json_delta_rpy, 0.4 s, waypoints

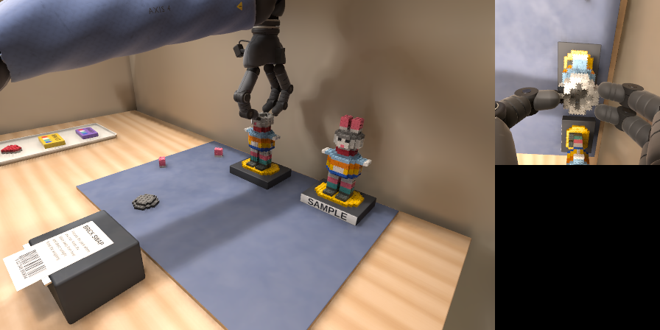R 936 -215 170, 0 0 -100, 100 0 0, 43, tips 0 -33 159, 15 33 161, -15 33 161. Base. Camera 417 -638 356, 67 60 -43, 68 -74 2

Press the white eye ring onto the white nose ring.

{"arm": {"position": {"x": -1.6, "y": 0.1, "z": -13.4}, "rotation": {"roll": 0.0, "pitch": 0.1, "yaw": 0.0}, "grip": 0.19, "thumb": {"thumb_x": 0.0, "thumb_y": 8.7, "thumb_z": -3.1}, "index": {"index_x": 0.0, "index_y": -5.8, "index_z": -2.1}, "middle": {"middle_x": 0.0, "middle_y": -6.8, "middle_z": -2.1}}}
